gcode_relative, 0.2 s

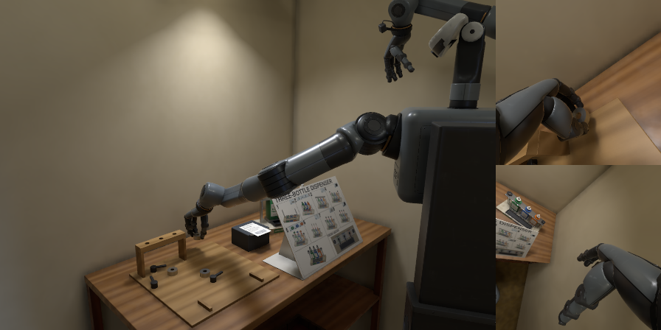R 387 117 691, -7 -39 -92, 89 39 -23, 96, tips 17 -13 122, 29 106 123, 6 107 125, -18 107 121. L 189 831 77, -1 0 -100, -40 -91 1, 29, tips 17 -25 123, 26 -70 125, 6 -71 124, -13 -41 58. Base. Camera -967 268 653, 93 29 -23, 29 -96 -1

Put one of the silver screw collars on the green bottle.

T2 G91 G1 X20.2 Y-12.9 Z37.3 A0.1 B0.0 C5.6 S13.7
T2 M100 (thumb) 0.2 -1.4 -0.5
